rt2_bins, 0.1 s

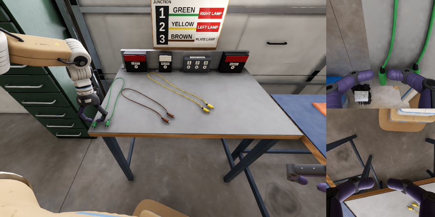R 283 -221 181, 17 0 -99, 0 100 0, 20, tips 0 -18 130, 0 18 130. L 349 459 6, -25 -9 -96, 35 -94 0, 20, tips 0 18 130, 0 -18 131. Base. Head 21 45. Camera 106 30 480, 66 25 -71, 36 -93 0

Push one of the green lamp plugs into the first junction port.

0 128 128 128 128 128 128 215 128 128 128 128 128 128 128 128 126 128 128 128 215 128 128 128 128 128 128 128 128 128 128 128
